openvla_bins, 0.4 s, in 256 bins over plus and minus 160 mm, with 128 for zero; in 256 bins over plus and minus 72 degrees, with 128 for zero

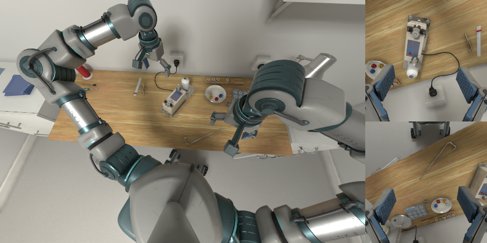R 148 26 400, 0 36 93, -89 -42 16, 96. L -112 -223 543, 0 36 93, -89 -42 16, 96. Base. Camera 1503, 0 -36 -93

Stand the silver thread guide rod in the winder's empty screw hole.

127 127 128 128 128 128 255 127 128 129 128 128 128 255 138 196 108
